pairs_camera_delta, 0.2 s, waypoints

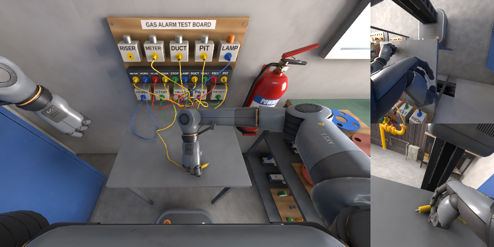R 57 191 518, 27 72 64, -23 69 -68, 0, tips 15 38 106, 24 51 108, 6 44 72, -13 40 64. L -372 -4 430, -30 0 95, -63 -75 -20, 7, tips 17 -30 107, 25 -62 109, 6 -44 75, -13 -40 67. Base. Head 0 50. Camera 1281, 0 -65 -76

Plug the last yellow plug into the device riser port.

R: position x=+1 y=-8 z=-9 thumb thumb_x=+4 thumb_y=+11 thumb_z=-5 index index_x=-1 index_y=-10 index_z=-7 middle middle_x=+0 middle_y=+0 middle_z=-2 ring ring_x=+0 ring_y=+0 ring_z=-2 | L: position x=+0 y=+0 z=+0 grip=+1 thumb thumb_x=+0 thumb_y=+0 thumb_z=+0 index index_x=+0 index_y=+0 index_z=+0 middle middle_x=+0 middle_y=+1 middle_z=+0 ring ring_x=+0 ring_y=+0 ring_z=+0 | base forward=+0 left=+0 turn_left=+0.0
